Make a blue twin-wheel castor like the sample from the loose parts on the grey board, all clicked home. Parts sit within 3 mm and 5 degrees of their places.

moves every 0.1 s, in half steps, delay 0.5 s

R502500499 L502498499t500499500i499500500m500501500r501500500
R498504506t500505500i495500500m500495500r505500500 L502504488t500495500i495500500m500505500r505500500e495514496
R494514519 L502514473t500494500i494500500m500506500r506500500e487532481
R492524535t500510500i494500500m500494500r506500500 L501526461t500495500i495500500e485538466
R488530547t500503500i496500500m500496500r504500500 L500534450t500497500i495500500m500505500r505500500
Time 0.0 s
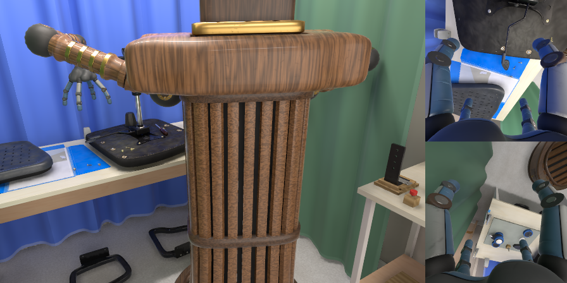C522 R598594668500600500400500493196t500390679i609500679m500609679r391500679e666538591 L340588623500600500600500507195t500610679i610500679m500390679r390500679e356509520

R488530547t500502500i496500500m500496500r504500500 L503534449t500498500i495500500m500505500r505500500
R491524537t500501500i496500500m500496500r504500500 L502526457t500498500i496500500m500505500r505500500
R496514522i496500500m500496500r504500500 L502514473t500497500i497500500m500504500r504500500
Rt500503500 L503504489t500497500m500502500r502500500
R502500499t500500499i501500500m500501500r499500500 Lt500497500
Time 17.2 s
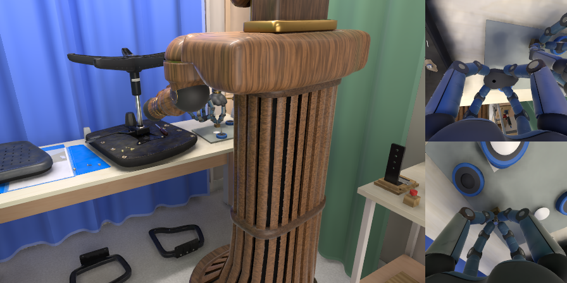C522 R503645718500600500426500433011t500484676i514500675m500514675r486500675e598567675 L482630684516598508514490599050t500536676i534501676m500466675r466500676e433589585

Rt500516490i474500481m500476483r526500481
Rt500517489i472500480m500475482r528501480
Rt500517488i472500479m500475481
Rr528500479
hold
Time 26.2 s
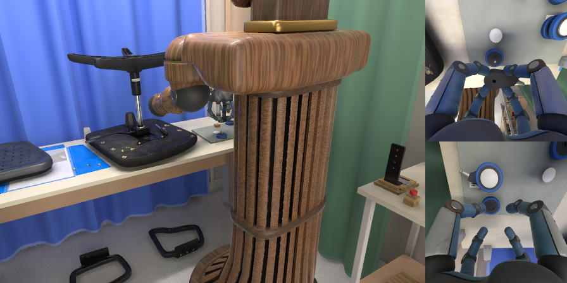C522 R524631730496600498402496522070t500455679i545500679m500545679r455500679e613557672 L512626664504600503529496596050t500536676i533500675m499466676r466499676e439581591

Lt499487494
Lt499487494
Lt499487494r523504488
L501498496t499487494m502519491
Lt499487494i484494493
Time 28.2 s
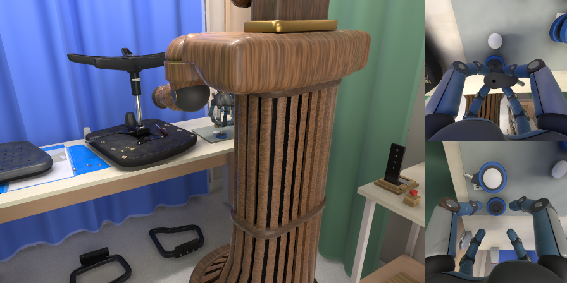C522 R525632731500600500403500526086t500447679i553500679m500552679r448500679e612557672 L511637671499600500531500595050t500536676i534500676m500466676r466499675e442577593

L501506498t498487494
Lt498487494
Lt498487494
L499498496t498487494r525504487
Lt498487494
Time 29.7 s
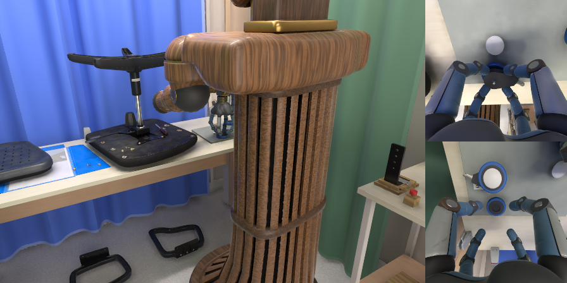C522 R525632731500600500403500526086t500447679i553500679m500552679r448500679e612557672 L511648671499600500531500595050t500536676i534500676m500466676r466499675e443582592

Lt500502500i502499500m500498500r499501500
Lt500502500i503499500m500498500r498501500
Lt500502500m500497500r498501500
Lm500498500
Li503500500m500497500r498500500
Lt500503502i505500502m500495502r495500502
Lt500504502i506500502m500494502r494500502
Li505500502m500495502r495500502
Lt500502501r496500501
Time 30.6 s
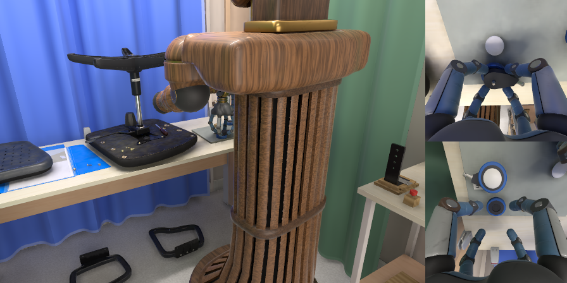C522 R525632731500600500403500526086t500447679i553500679m500552679r448500679e612557672 L511648671499600500531500595059t500541677i538500676m500462676r462500676e442582592

Lm500498501
Lt500501500i501500500
hold
hold
L499498498
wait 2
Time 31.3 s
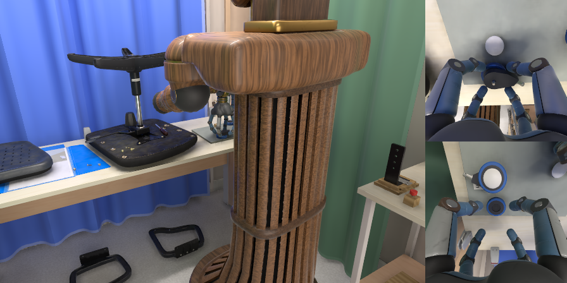C522 R525632731500600500403500526086t500447679i553500679m500552679r448500679e612557672 L511648671499600500531500595071t500545679i545500679m500455679r455500678e442582592

L499474498
L497450497
L484436491
L467438484
L440456476e457492483
L415478470e441506468
L402492465e433510459
L398494463498498499500e430500456
L401498462e426478455
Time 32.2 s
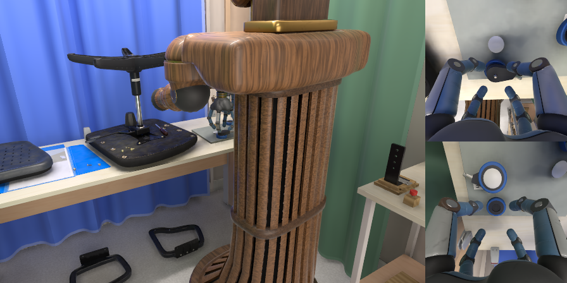C522 R526632731500600500403499526086t500447679i553500679m500552679r448500679e612557672 L508637670499600501531499595071t500545679i545500679m500455679r455500678e438577591

L406496466498500499500e432476455
L423496471
L444498477
L470498487
hold
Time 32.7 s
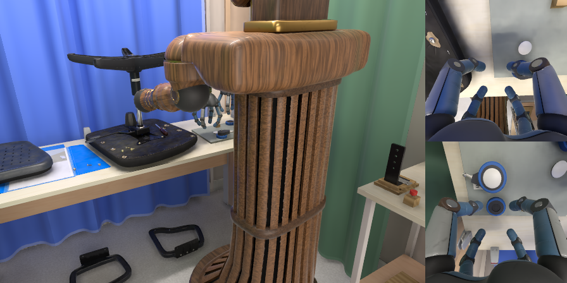C522 R525632731500600500403500526086t500447679i553500679m500552679r448500679e612557672 L483633662500600501531499595071t500545679i545500679m500455679r455500678e416576579

hold
hold
R499522498501502498500t500502500i499500500m500499500r501500500e486508504
R499548498t500505499i494500499m500494499r506500499e484522504
R501562498498500499500t500502500i498500500m500498500r502500500e485534502
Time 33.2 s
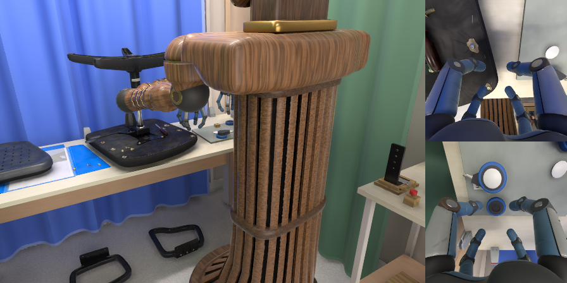C522 R525632731500600500403500526086t500447679i553500679m500552679r448500679e612557672 L468632657500600500531500595071t500545679i545500679m500455679r455500678e408575572

R499562498t500505498i493500498m500493498r507500498
R499552496t500513496i482500494m500482494r518500495
R499536496t500502500i497500500m500497500r502500500
R501522498t500507498i489500497m500489497r510500497
R501516498t500493503i509500504m500510504r491500504
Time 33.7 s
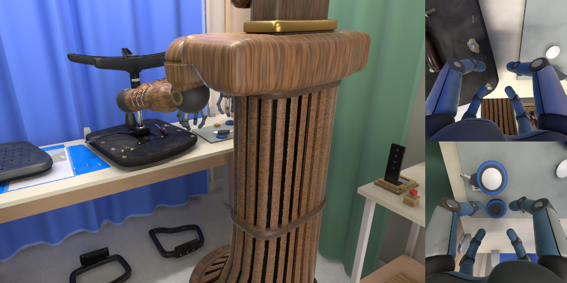C522 R525639732501600500404501526080t500450679i550500678m500550678r450500678e611561672 L468632657500600500531500595071t500545679i545500679m500455679r455500678e408575572

R501510496t500495502i508500503m500509503r491500503
Ri510500503m500511503r489500503
Ri504500501m500504501r496500501
Rt500503500i497500500m500498501r502500501
Rt500507498i489500497m500490497r510500497
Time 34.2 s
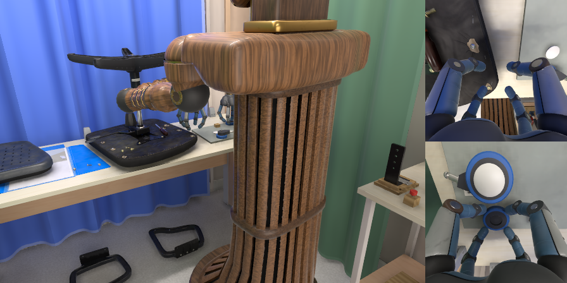C522 R525651732500600499404500526062t500458677i540500676m500540676r460500676e610567672 L468632657500600500531500595071t500545679i545500679m500455679r455500678e408575572

Rt500516494i476500491m500476491r524500491
Rt500525490i465500484m500464484r536500484
Rt500496502i504500502m500504502r496500502
Rt500505499i490501498m499492498r510501498
Rt500516493i476501489m499477490r524501489
